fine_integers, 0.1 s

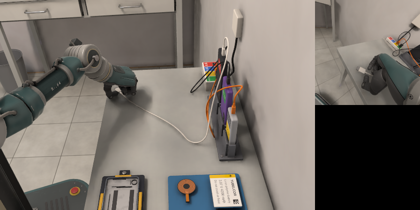R 375 -95 1, -3 18 -98, 97 23 1, 9, tips 18 30 106, 18 65 108, 6 44 74, -10 40 66, -22 40 60. Base. Camera 253 -896 597, 22 75 -63, 94 -33 -6
37532,-9502,51,-18655,-23516,-1781,938,1779,2979,10637,1752,6472,10758,640,4361,7384,-961,4007,6606,-2168,3955,5953,0,0,0

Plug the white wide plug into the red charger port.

37521,-9521,-329,-18661,-23523,-1771,909,1785,3023,10644,1717,6476,10758,609,4423,7346,-965,4011,6551,-2157,3956,5959,-3,-4,0
